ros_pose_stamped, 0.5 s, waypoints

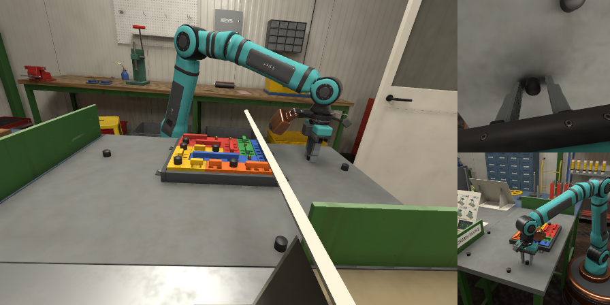R 626 394 14, 0 0 -100, 93 -37 0, 37. Camera 1130 -166 303, -83 40 -39, 40 91 7
pose: {position: {x: 0.6263, y: 0.3939, z: 0.0143}, orientation: {x: 0.828, y: 0.561, z: -0.001, w: 0.000}}
gripper: {position: 0.0369}

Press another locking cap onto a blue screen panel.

pose: {position: {x: 0.6259, y: 0.3925, z: 0.0344}, orientation: {x: 0.828, y: 0.561, z: -0.001, w: 0.000}}
gripper: {position: 0.0000}
